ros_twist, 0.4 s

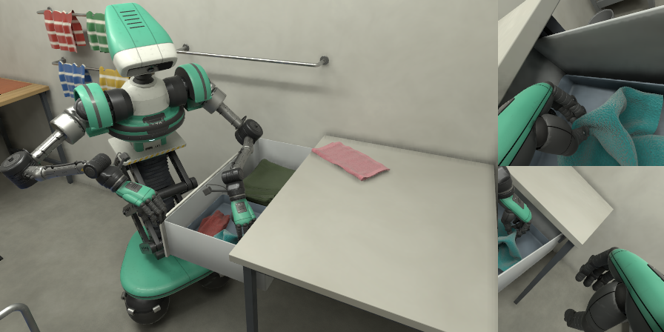R 526 -195 281, 13 11 -99, 75 64 17, 43, tips 15 18 125, 21 76 126, 4 75 125, -13 76 122, -27 78 109. L 560 89 79, -1 1 -100, -96 27 1, 3, tips 14 -43 122, 22 -60 126, 3 -62 127, -12 -52 122, -28 -53 109. Base. Camera 1454 -457 976, -72 48 -50, 57 82 -4

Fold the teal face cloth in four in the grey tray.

right_twist: {linear: {x: 0.000, y: 0.000, z: 0.000}, angular: {x: 0.00, y: 0.00, z: 0.00}}
right_gripper: {position: 0.043}
right_thumb: {thumb_x: 0.000, thumb_y: 0.000, thumb_z: 0.000}
right_index: {index_x: 0.000, index_y: 0.000, index_z: 0.000}
right_middle: {middle_x: 0.000, middle_y: 0.000, middle_z: 0.000}
right_ring: {ring_x: 0.000, ring_y: 0.000, ring_z: 0.000}
right_little: {little_x: 0.000, little_y: 0.000, little_z: 0.000}
left_twist: {linear: {x: 0.015, y: 0.008, z: -0.019}, angular: {x: 0.00, y: 0.00, z: 0.00}}
left_gripper: {position: 0.000}
left_thumb: {thumb_x: 0.000, thumb_y: 0.000, thumb_z: 0.000}
left_index: {index_x: 0.000, index_y: 0.000, index_z: 0.000}
left_middle: {middle_x: 0.000, middle_y: 0.000, middle_z: 0.000}
left_ring: {ring_x: 0.000, ring_y: 0.000, ring_z: 0.000}
left_little: {little_x: 0.000, little_y: 0.000, little_z: 0.000}
cmd_vel: {linear: {x: 0.000, y: 0.000}, angular: {z: 0.000}}
